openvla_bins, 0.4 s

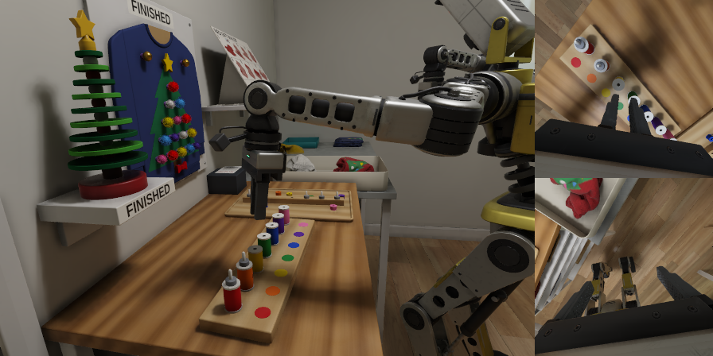R 599 -229 1114, 5 96 27, 82 -20 54, 110. L -18 63 582, -7 97 23, -31 -24 92, 19. Base. Camera 356, -5 -96 -27

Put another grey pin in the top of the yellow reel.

128 128 128 128 128 128 255 155 118 198 128 136 130 43 128 128 128
